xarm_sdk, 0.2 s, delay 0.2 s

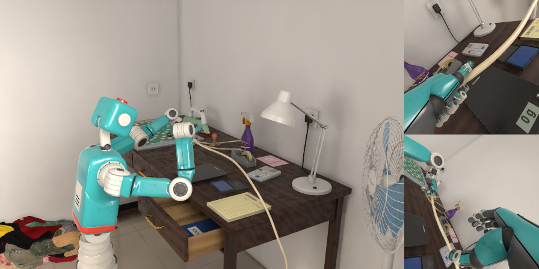R 404 -96 409, 46 41 -79, 59 53 61, 44, tips 10 4 82, 14 58 83, 3 58 83, -8 58 80, -18 59 72. L 514 159 288, -15 -36 -92, -96 27 5, 0, tips 43 -60 56, 15 -30 37, 3 -28 33, -8 -27 30, -19 -24 30. Camera -281 -1344 832, 48 83 -28, 87 -50 0
right.set_servo_cartesian([404.1, -96.0, 408.7, 142.1, 0.1, 131.7])
right.set_gripper_position(593)
right.move_thumb(9.8, 3.7, 82.0)
right.move_index(13.6, 57.6, 82.7)
right.move_middle(3.1, 58.0, 82.5)
right.move_ring(-8.1, 58.1, 80.5)
right.move_little(-18.3, 59.3, 71.8)
left.set_servo_cartesian([513.8, 158.9, 288.3, 176.7, -23.0, -104.5])
left.set_gripper_position(0)
left.move_thumb(43.3, -60.4, 55.7)
left.move_index(15.2, -29.6, 36.5)
left.move_middle(3.5, -28.2, 32.6)
left.move_ring(-7.9, -27.0, 30.2)
left.move_little(-18.7, -24.4, 29.7)

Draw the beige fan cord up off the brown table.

right.set_servo_cartesian([404.0, -96.0, 408.7, 142.2, 0.0, 131.6])
right.set_gripper_position(597)
right.move_thumb(9.8, 3.5, 82.2)
right.move_index(13.6, 58.0, 82.8)
right.move_middle(3.0, 58.6, 82.4)
right.move_ring(-8.3, 58.8, 80.5)
right.move_little(-18.0, 59.3, 72.2)
left.set_servo_cartesian([513.7, 159.0, 288.5, 176.7, -23.0, -104.5])
left.set_gripper_position(2)
left.move_thumb(37.4, -59.4, 59.9)
left.move_index(15.2, -31.3, 35.6)
left.move_middle(3.4, -28.9, 32.5)
left.move_ring(-8.1, -28.8, 30.6)
left.move_little(-18.6, -25.5, 29.2)
